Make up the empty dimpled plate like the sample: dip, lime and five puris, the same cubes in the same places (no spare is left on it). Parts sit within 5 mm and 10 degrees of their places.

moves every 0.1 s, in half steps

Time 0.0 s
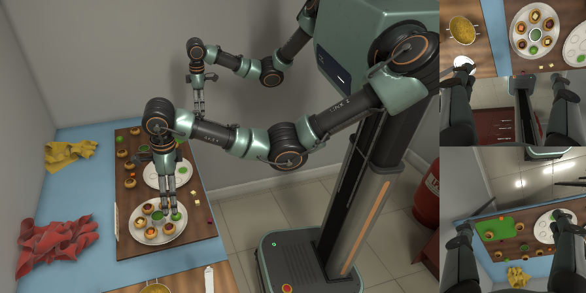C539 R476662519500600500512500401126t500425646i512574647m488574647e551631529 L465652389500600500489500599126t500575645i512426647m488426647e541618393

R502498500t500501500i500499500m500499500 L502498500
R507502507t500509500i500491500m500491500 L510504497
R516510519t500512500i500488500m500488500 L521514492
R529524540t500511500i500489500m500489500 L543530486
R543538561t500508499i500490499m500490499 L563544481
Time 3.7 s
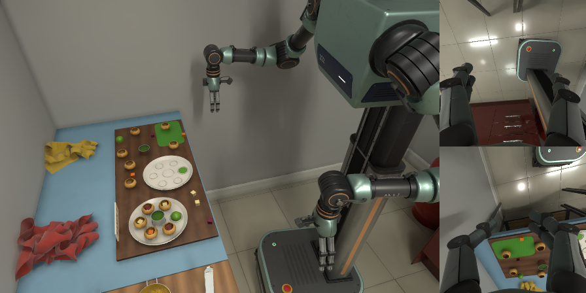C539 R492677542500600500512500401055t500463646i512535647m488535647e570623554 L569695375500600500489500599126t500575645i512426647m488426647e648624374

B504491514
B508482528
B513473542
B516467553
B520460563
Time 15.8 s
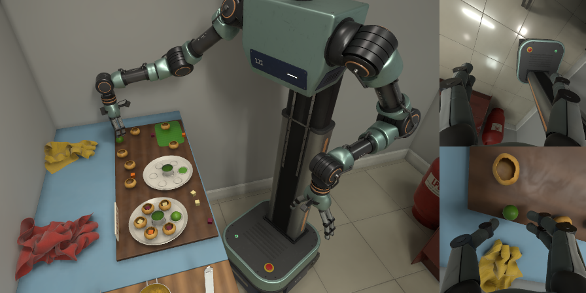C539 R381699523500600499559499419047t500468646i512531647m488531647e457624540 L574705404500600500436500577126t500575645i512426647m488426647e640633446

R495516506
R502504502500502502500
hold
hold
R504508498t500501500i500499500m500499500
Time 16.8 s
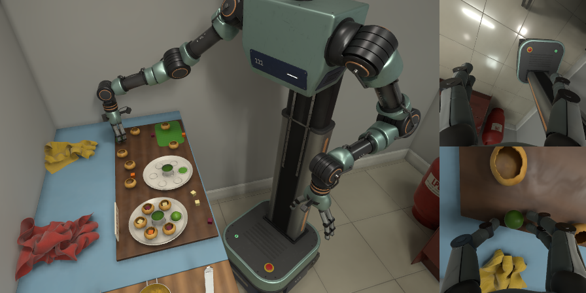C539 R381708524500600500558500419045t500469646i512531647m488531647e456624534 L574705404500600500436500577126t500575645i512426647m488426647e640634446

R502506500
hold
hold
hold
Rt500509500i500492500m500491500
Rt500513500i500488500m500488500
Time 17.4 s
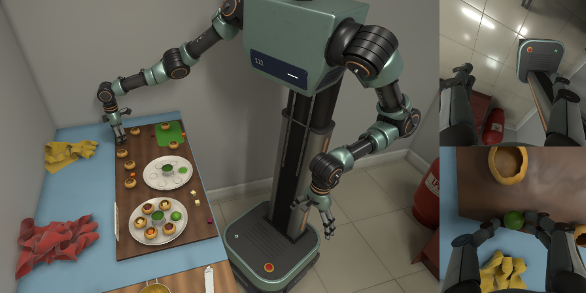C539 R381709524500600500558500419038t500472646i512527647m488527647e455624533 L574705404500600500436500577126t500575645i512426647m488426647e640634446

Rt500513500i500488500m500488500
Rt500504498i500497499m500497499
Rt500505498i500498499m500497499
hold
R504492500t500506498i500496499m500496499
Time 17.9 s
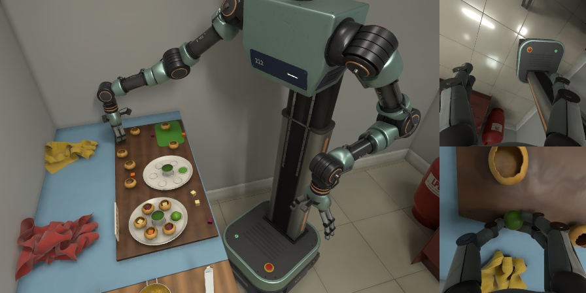C539 R381709524500600500558500419026t500478645i512521646m488521646e455624533 L574705404500600500436500577126t500575645i512426647m488426647e640634446

R504476502t500506499
R508456497
R519440488
R542442475500502500500
R569456456
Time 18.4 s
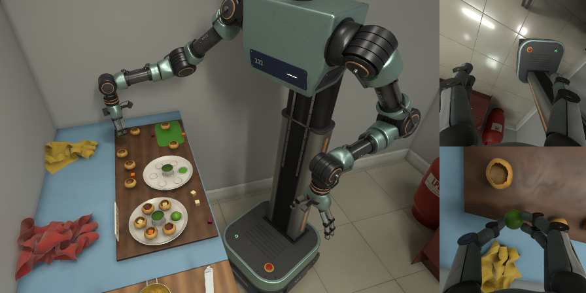C539 R387697520500600500558500418024t500480645i512521646m488521646e461626543 L574705404500600500436500577126t500575645i512426647m488426647e640633446

R586474445
R591486438
R593496436
R593498438
R593498440500502498500
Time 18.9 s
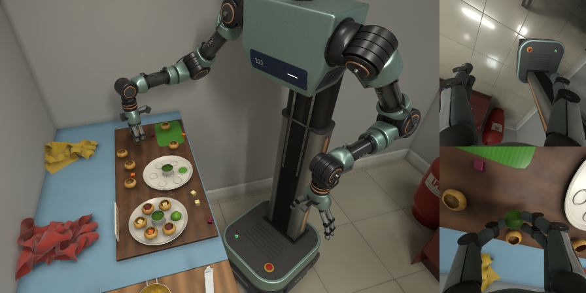C539 R410695504500600500557500418024t500480646i512521646m488521646e474633551 L574705404500600500436500577126t500575645i512426647m488426647e640634446

R591498440
R593498438
R593498438
R589498441500502500500
R591498438
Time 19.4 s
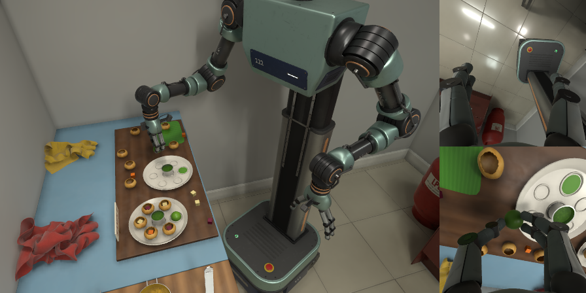C539 R435695488500600500556500417024t500480646i512521646m488521646e490644544 L574705404500600500436500577126t500575645i512426647m488426647e640634446

R589500441
R589502441
R588506443
R580516447500502500500
R563530459
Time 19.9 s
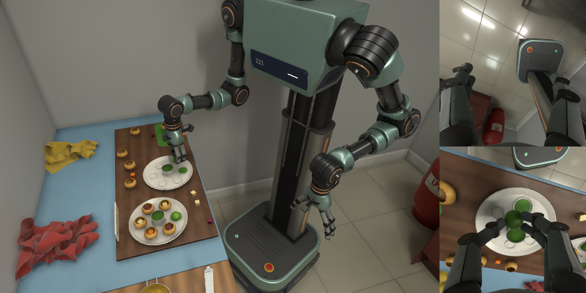C539 R457698473500600500555500417024t500480646i512521646m488521646e514652526 L574705404500600500436500577126t500575645i512426647m488426647e640634446

R536542477
R511544493
R502538502
R500524502
R500510502498502500500
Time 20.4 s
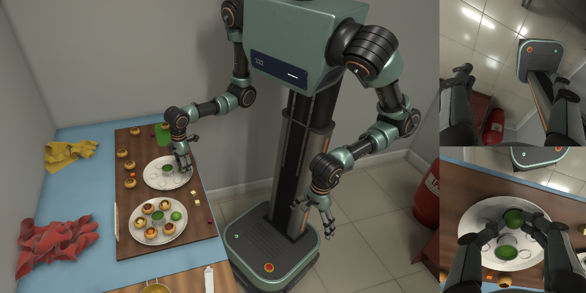C539 R460707472500600500555500417024t500480646i512521646m488521646e521652522 L574705404500600500436500577126t500575645i512426647m488426647e640634446

hold
R502498500500500500500
hold
hold
Rt500502500i500498500m500498500
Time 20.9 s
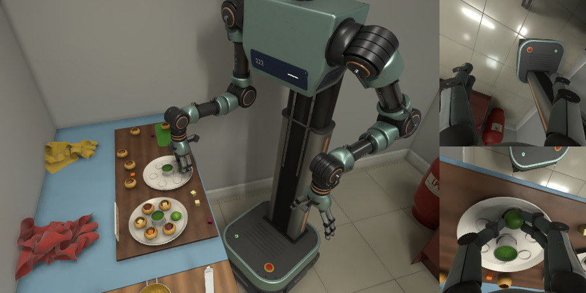C539 R460707472500600500555500416024t500479646i512521646m488521646e521652522 L574705404500600500436500577126t500575645i512426647m488426647e640634446

R500496502t500499500i500499500m500499500
Rt500499500i500502500m500502500
R500494502t500497500i500503500m500503500
R500480500t500497500i500505500m500505500
R496464502t500492500i500508500m500508500
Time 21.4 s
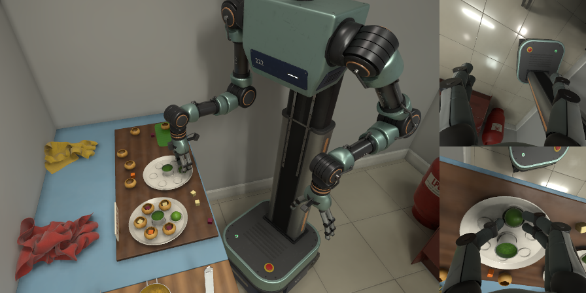C539 R460704472500600500555500416032t500476646i512524646m488525647e521652522 L574705404500600500436500577126t500575645i512426647m488426647e640634446

R483454515500498500500t500487500i500512500m500512500
R469452535500496500500
R446464557500496500500
R430480574500496500500
R420490583500494500500
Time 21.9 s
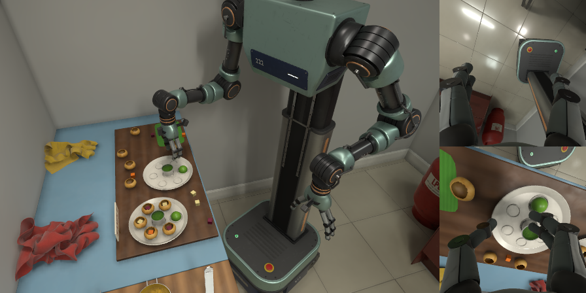C539 R447695484500600500558500418054t500464646i512535646m488535647e506650537 L574705404500600500436500577126t500575645i512426647m488426647e640634446

R420496583500494500500
R422498581500494500500
R424498580500494500500
R424498580500494500500
R424498580500494500500
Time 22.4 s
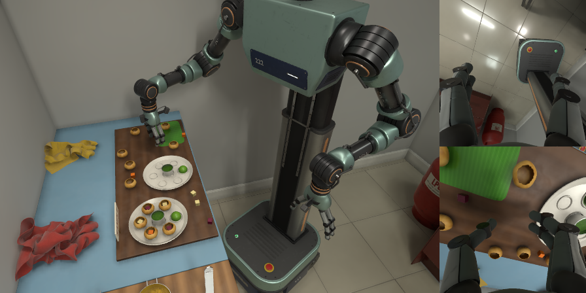C539 R426695506500600500562500422055t500464646i512535646m488535647e484634560 L574705404500600500436500577126t500575645i512426647m488426647e640633446

R422498581
R420498583500494500500
R422498581498494500500
R424500578500494502500
R428508576500494502500
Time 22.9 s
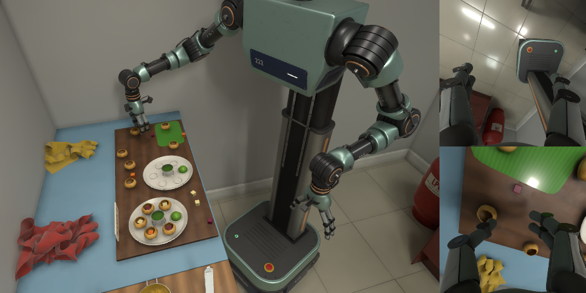C539 R405695527500600500566500425055t500464646i512535646m488535647e473621567 L574705404500600500436500577126t500575645i512426647m488426647e640633446

R433514570500494502500
R456522548500496502500
R478524526502496500500
R493518509
hold
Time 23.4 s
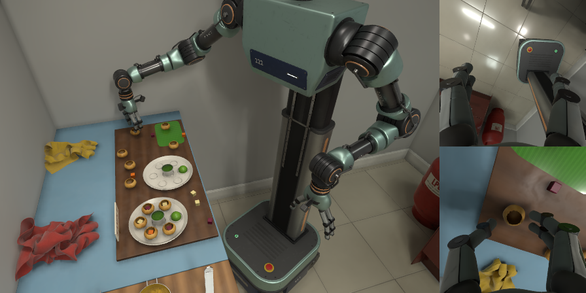C539 R396701536501600500568499427055t500464646i512535646m488535647e469622562 L574705404500600500436500577126t500575645i512426647m488426647e640634446

R502498500500500502500
hold
hold
R504510500
R506522500
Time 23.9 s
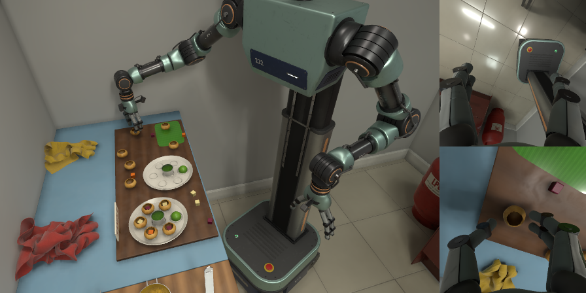C539 R397702536500600500568500427055t500464646i512535646m488535647e469623562 L574705404500600500436500577126t500575645i512426647m488426647e640634446

R504528498
R502524498
R502514498
hold
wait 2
Rt500509500i500492500m500492500
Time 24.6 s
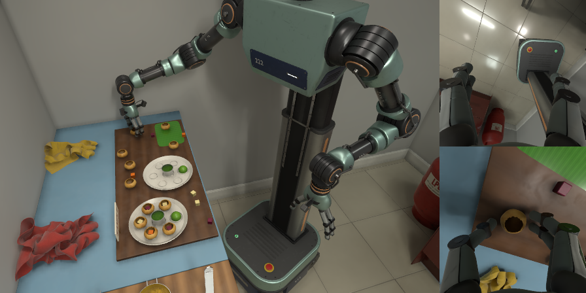C539 R397707536500600500568500427055t500464646i512535646m488535647e469625559 L574705404500600500436500577126t500575645i512426647m488426647e640634446

Rt500513500i500488500m500488500
Rt500512500i500488500m500488500
Rt500504499i500498500m500497500
Rt500504498i500499499m500498499
hold
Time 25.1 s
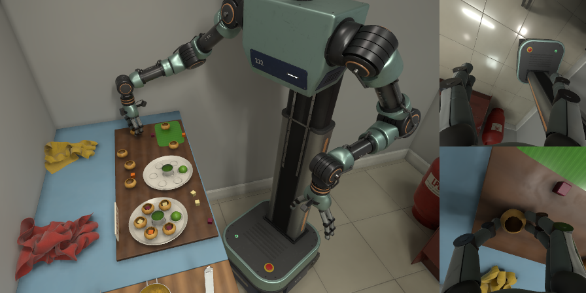C539 R397707536500600500568500427038t500472646i512527647m488528647e469625559 L574705404500600500436500577126t500575645i512426647m488426647e640634446

R502490500t500507498i500495499m500494498
R502474500500498500500t500506499
R507460491
R516450477m500497500
R528450454500498500500t500502500i500498500m500498501
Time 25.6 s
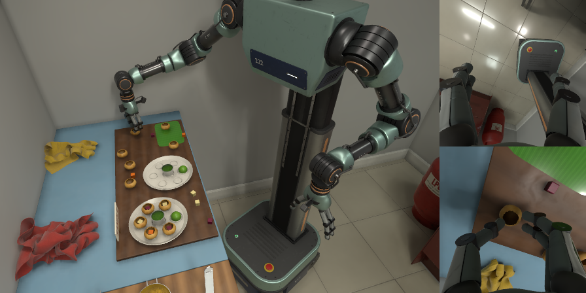C539 R398700534500600500569500428028t500478645i512523646m488523645e470622563 L574705404500600500436500577126t500575645i512426647m488426647e640634446

R539464431t500499501i500498501m500499501
R530482445t500501500i500499500m500500501
Rt500498501i500499501m500500501
Rm500499500
hold
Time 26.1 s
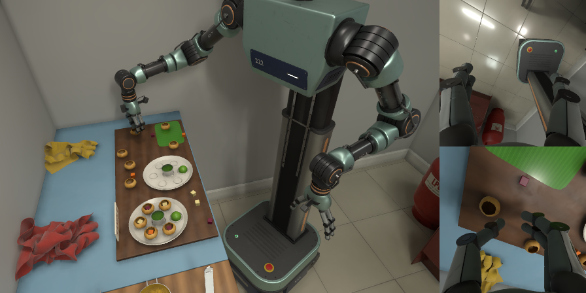C539 R403695524500600500570500428027t500478645i512522647m488522647e471623563 L574705404500600500436500577126t500575645i512426647m488426647e640634446

R500498504t500494500i500506500m500505500
R493496517t500486500i500514500m500514500
R485498533
R476506550500502500500
R474514554
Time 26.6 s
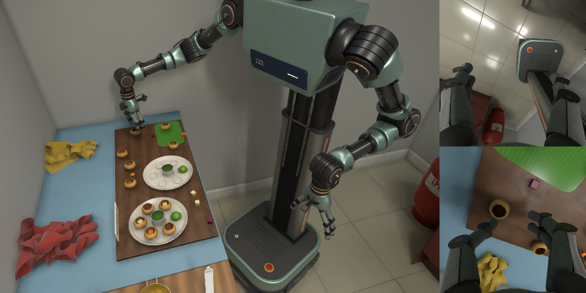C539 R400696531501600500569500428053t500465646i512534647m488534647e470621564 L574705404500600500436500577126t500575645i512426647m488426647e640634446

R481522538500502502500
R491524517
R500516504
hold
hold
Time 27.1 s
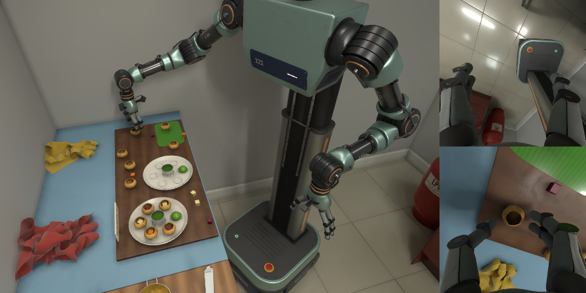C539 R397701536500600500569500427055t500464646i512535647m488536647e469622563 L574705404500600500436500577126t500575645i512426647m488426647e640634446

hold
R502510500
R500522500
R502526498
R502524498
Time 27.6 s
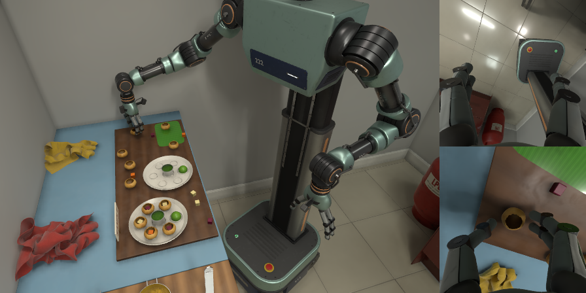C539 R397705536500600500569500427055t500464646i512535647m488536647e470624560 L574705404500600500436500577126t500575645i512426647m488426647e640634446

R502514500
hold
hold
hold
Rt500509500i500491500m500491500
Rt500512500i500488500m500488500
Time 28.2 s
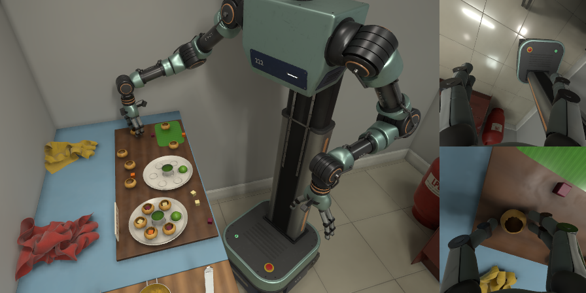C539 R397707536500600500569500427047t500468646i512531647m488532647e470625559 L574705404500600500436500577126t500575645i512426647m488426647e640634446

Rt500512500i500488500m500488500
Rt500503499i500497499m500497499
Rt500504499i500498499m500498499
Rt500504498
R502488500t500507499i500495499m500495499
R502472498t500506499
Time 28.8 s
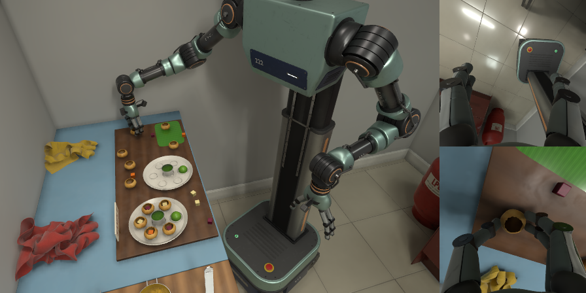C539 R397706536500600500569500427038t500473645i512527647m488527647e470625560 L574705404500600500436500577126t500575645i512426647m488426647e640634446

R509456487
R521446466500498500500
R533450441
R546470418500498498500
R554484401500498498500
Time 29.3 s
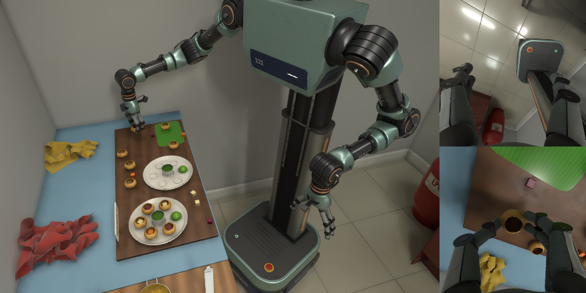C539 R403696525500600500570500428037t500473646i512526647m488527647e471623563 L574705404500600500436500577126t500575645i512426647m488426647e640634446

R556494395
R556498393500498500500
R554498397
R558498395498496500500
R558498395
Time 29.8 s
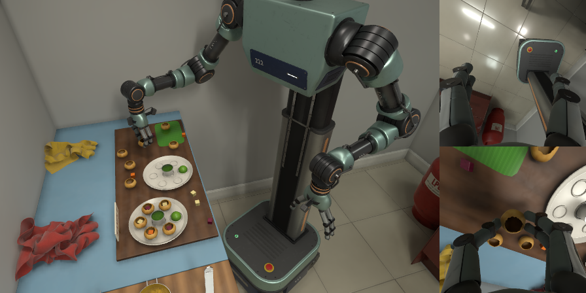C539 R418695497500600500571500430037t500473646i512526647m488527647e479638547 L574705404500600500436500577126t500575645i512426647m488426647e640634446

R556498399
R556498397500498500500
R556498397
R556498397500498500500
R554502399500498500500
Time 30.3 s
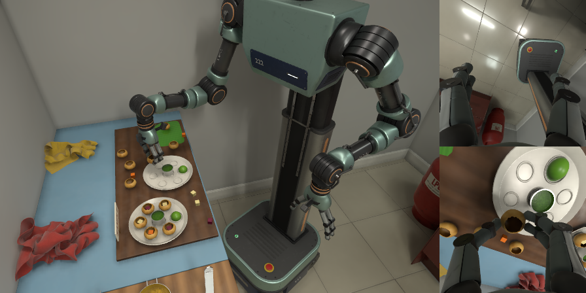C539 R432695470500600500572500431037t500473646i512526647m488527647e492649521 L574705404500600500436500577126t500575645i512426647m488426647e640634446

R554510403
R544522422500498500500
R528536452500496500500
R512542479
R505538494
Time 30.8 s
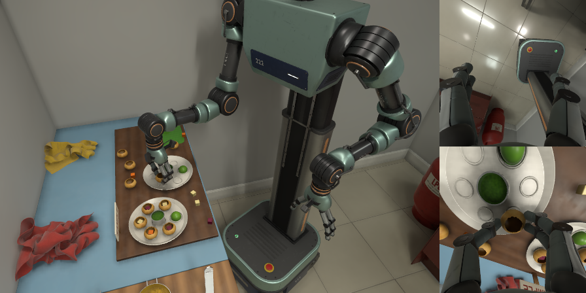C539 R442702452500600500574500433037t500473646i512526647m488527647e502649504 L574705404500600500436500577126t500575645i512426647m488426647e640634446

R500524502
R500510504
R500502502500498500500
R502498502
hold
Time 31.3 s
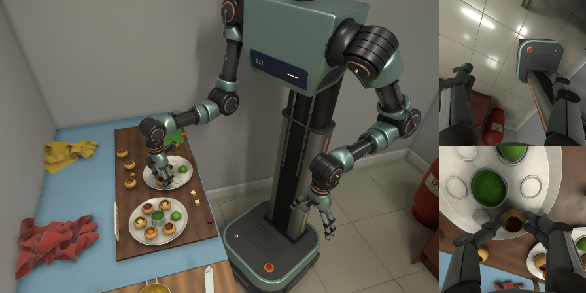C539 R442706452500600500575500433036t500473646i512526647m488527647e502649504 L574705404500600500436500577126t500575645i512426647m488426647e640634446

Rt500503500i500498500m500498500
Rt500499500i500499500m500499500
R500496502t500498500i500502500m500502500
Rt500497500i500503500m500503500
R500486502t500497500i500504500m500504500
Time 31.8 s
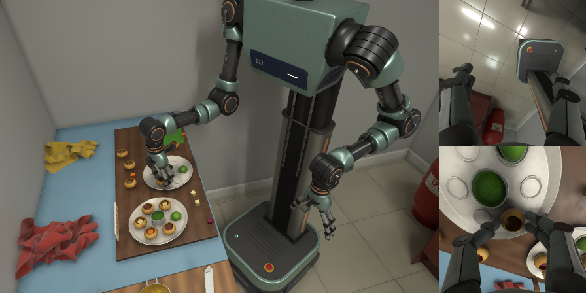C539 R442705452500600500575500433041t500470646i512528647m488529647e502649504 L574705404500600500436500577126t500575645i512426647m488426647e640634446

R500472500t500493500i500508500m500508500
R488460501500498500500m500506500
R468454499
R438460499500496500500
R409474497
